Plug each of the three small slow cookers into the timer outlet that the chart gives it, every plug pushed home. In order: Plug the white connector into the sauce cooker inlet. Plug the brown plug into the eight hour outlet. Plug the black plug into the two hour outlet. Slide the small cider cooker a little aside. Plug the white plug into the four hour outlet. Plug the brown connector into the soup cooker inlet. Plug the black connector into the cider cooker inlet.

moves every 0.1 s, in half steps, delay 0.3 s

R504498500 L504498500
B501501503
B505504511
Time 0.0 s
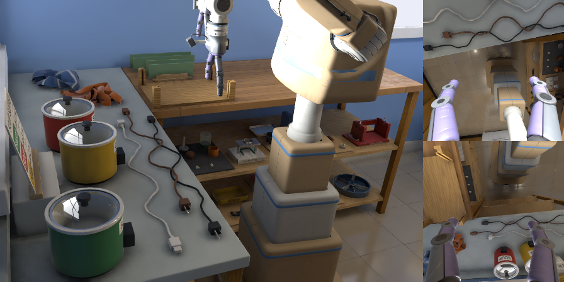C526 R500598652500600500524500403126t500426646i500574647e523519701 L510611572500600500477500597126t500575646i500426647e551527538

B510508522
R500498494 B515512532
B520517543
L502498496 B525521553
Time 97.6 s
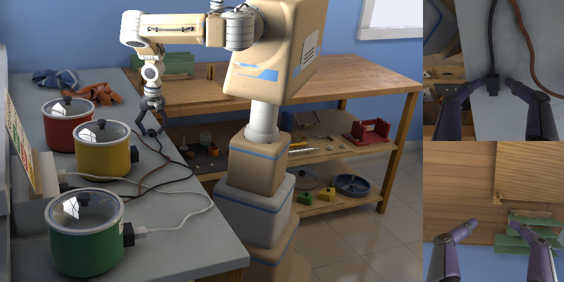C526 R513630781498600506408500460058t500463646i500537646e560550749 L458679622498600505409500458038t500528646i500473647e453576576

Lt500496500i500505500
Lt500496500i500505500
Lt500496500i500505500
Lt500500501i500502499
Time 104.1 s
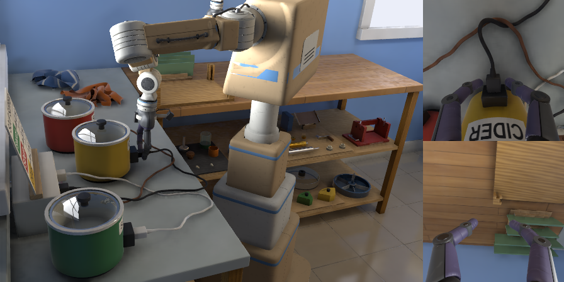C526 R513630781498600506408500460058t500463646i500537646e559550749 L457669568491600496535500406042t500530646i500471646e457571526

L486398544e488420534
L468394558500500496500e492412548
L456396562500500496500e498412550
L456392554502500496500e510414542
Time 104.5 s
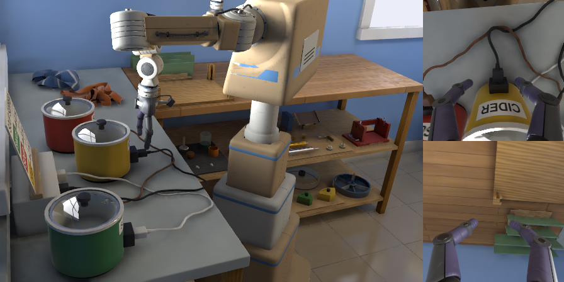C526 R513630781498600506408500460058t500463646i500537646e559550749 L456654573491600497535500406082t500550646i500451647e456560529

L466392536502500496500e520414526
L508414494502500496500e526442486
L550442460502500496500e532462454
L566474457e528474460
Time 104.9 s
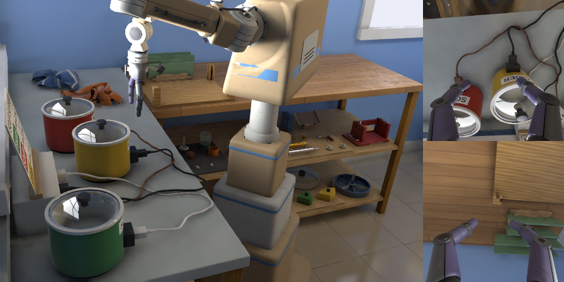C526 R513630781498600506408500460058t500463646i500537646e560550749 L447632584494600498535500406084t500551646i500450646e458542536

L558496474e514486484
L534502490e502496500
hold
hold
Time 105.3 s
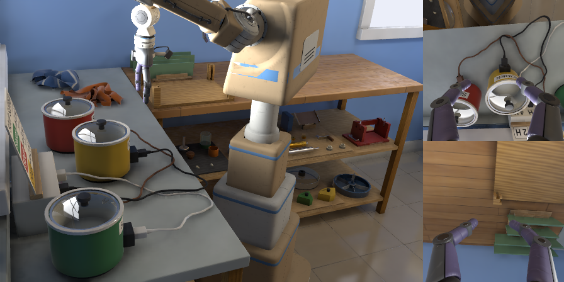C526 R513630781498600506408500460058t500463646i500537646e560550749 L457624578495600499535501406084t500551646i500450646e463536529

L504500498500500498500
hold
hold
hold
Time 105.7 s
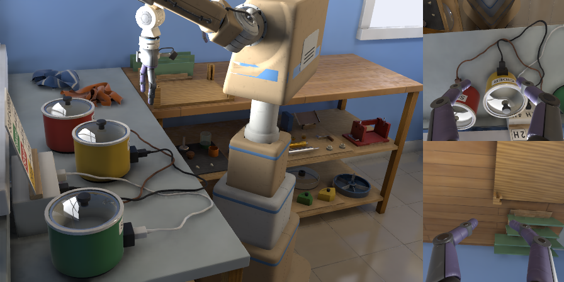C526 R513630781498600506408500460058t500463646i500537646e559550749 L459625578496600499535500406084t500551646i500450646e464535529

L500498498
hold
hold
hold
hold
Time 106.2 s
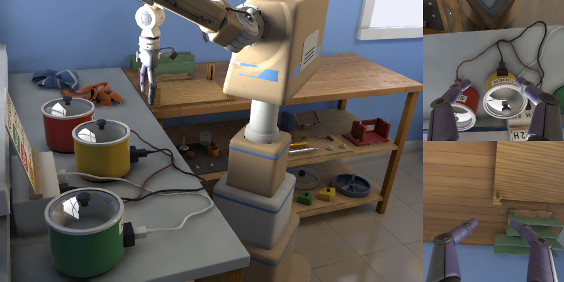C526 R513630781498600506408500460058t500463646i500537646e559550749 L459625578496600499535500406084t500551646i500450646e463536529

hold
hold
hold
hold
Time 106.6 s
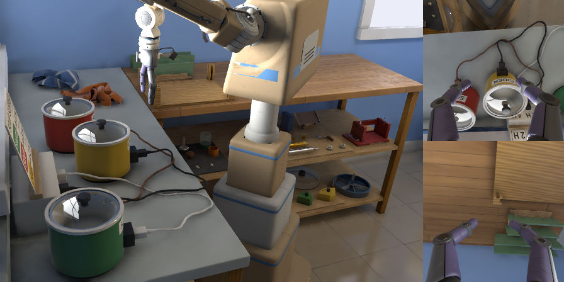C526 R513630781498600506408500460058t500463646i500537646e559550749 L459625578496600499535500406084t500551646i500450646e463536529

hold
hold
hold
hold
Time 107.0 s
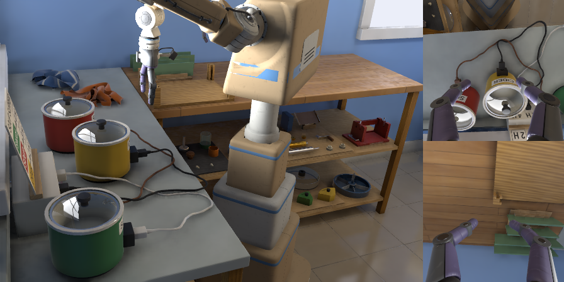C526 R513630781498600506408500460058t500463646i500537646e559550749 L459625578496600499535500406084t500551646i500450646e463536529

done
